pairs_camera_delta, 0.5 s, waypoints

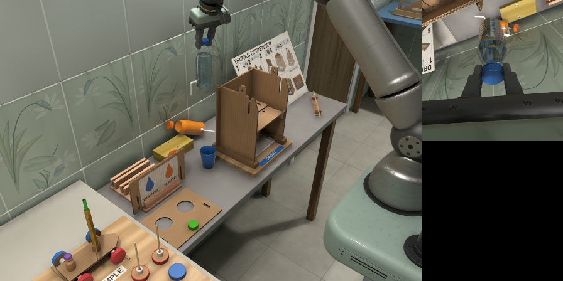R -23 -310 1247, -17 64 75, -83 33 -46, 30. Base. Camera 881, 0 -82 -58

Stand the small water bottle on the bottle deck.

position x=+63 y=-55 z=-36 rotation rx=-0.1 ry=-27.2 rz=-19.3 grip=-30 | base forward=+0 left=+0 turn_left=+0.0
